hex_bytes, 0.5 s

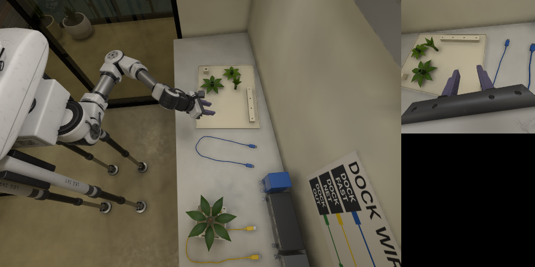R 4 759 486, 69 68 23, 31 0 -95, 40. Base. Camera 906, -5 90 43, 100 5 0

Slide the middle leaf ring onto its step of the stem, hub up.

7C927CAB3A177F661AA37800800800
